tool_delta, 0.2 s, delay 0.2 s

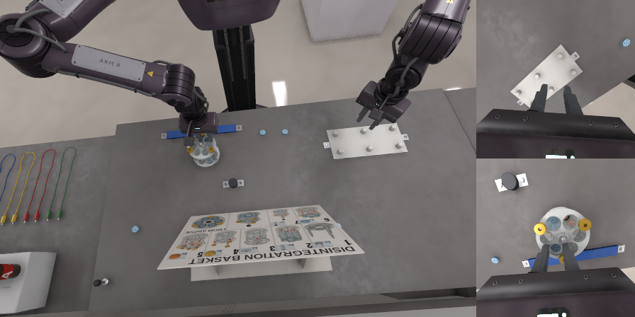R -169 695 377, 0 100 0, -100 0 2, 25. L 328 634 377, 0 100 0, -74 0 67, 30. Base. Camera 790, -8 92 39, 100 9 0

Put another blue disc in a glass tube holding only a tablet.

R500500496500500500510 L500500500 B500500500
